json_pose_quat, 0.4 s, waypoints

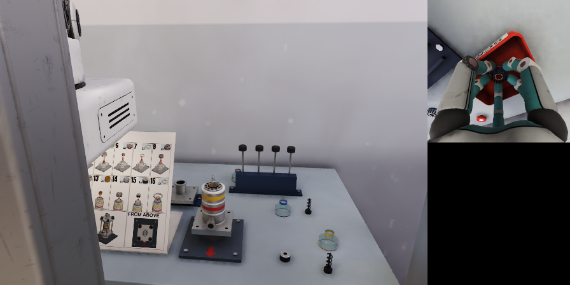R 671 271 19, 0 0 -100, 100 -1 0, 34, tips 0 -24 146, 23 -6 147, 14 20 146, -16 20 147, -24 -8 146. Base. Camera -326 -287 520, 94 11 -34, 11 -99 -1
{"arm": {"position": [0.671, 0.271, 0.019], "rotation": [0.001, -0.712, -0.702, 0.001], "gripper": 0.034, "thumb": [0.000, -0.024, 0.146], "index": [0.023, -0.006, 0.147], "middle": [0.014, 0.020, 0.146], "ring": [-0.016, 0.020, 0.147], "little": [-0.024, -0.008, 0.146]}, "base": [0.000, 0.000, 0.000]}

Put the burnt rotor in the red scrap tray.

{"arm": {"position": [0.670, 0.272, 0.050], "rotation": [0.000, -0.712, -0.702, 0.000], "gripper": 0.039, "thumb": [0.000, -0.028, 0.145], "index": [0.026, -0.007, 0.146], "middle": [0.016, 0.023, 0.146], "ring": [-0.017, 0.023, 0.146], "little": [-0.026, -0.008, 0.146]}}
